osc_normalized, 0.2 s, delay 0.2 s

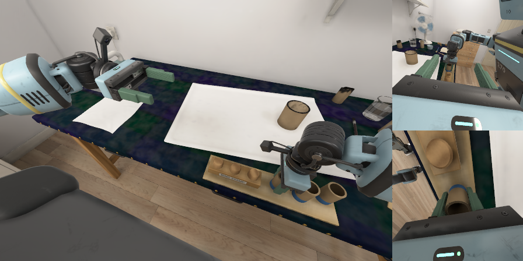R 475 -144 794, 0 0 -100, 100 2 0, 43. L 450 214 1067, 1 -100 0, -100 -1 -1, 85. Base. Head 22 48. Camera 209 29 1243, 62 25 -74, 37 -93 0

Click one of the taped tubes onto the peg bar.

[-0.010, 0.134, 0.163, 0.000, 0.000, 0.000, 0.40, 0.000, 0.000, 0.000, 0.000, 0.000, 0.000, -0.55, 0.000, 0.000, 0.000, 0.000, 0.000]
